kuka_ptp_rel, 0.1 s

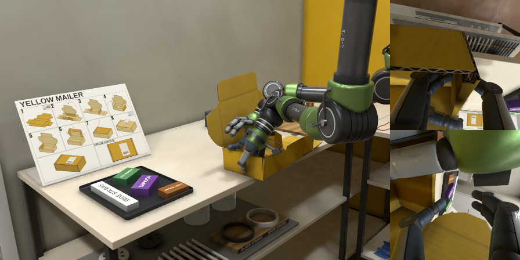R joints -22 9 81 28 -66 -82, 515 136 914, 4 96 -29, -29 28 91, 48, tips 0 -25 143, 12 39 146, -12 39 147. L joints -30 -3 93 -44 -98 -53, 465 117 824, 35 2 -94, -6 100 0, 4, tips 0 13 143, 12 -8 143, -12 -8 144. Torso joints 703. Base. Camera -307 1022 1306, 72 -64 -28, -67 -74 -5

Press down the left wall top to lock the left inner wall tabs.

R: GRIP(77.4)
R: SET_thumb({thumb_x 0.0, thumb_y -3.1, thumb_z 0.0})
L: PTP_REL {A1 0.03, A2 0.02, A3 0.01, A4 0.00, A5 -0.01, A6 -0.05}
L: GRIP(0.0)
